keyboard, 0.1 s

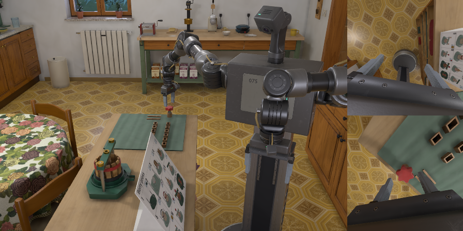R -42 824 1966, 0 100 0, -58 0 -82, 68. L 277 593 842, 1 100 0, -88 1 47, 110. Base. Camera 932, -1 42 91, 100 2 0

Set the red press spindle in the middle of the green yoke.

R> f4 w1
